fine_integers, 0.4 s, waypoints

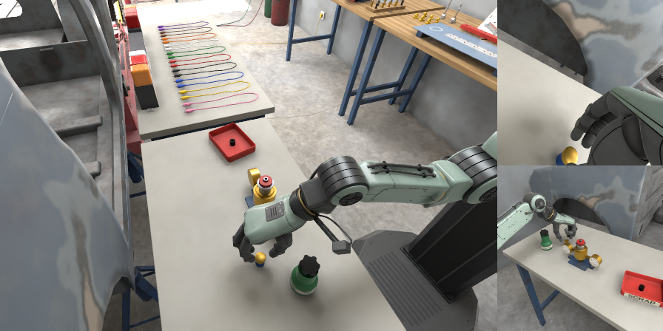R 735 -126 56, 4 -1 -100, 93 -37 4, 32, tips 20 31 148, 31 81 150, 8 82 149, -13 49 78. Camera 879 115 642, -28 -63 -73, -91 41 0
73540,-12587,5649,25709,17443,381,3155,1963,3107,14798,3060,8119,14950,813,8224,14929,-1343,4871,7817

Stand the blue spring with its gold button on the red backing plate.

73704,-12493,2155,25720,17417,397,3602,1959,2859,14887,3088,8358,14968,797,8399,14946,-1344,4771,7979
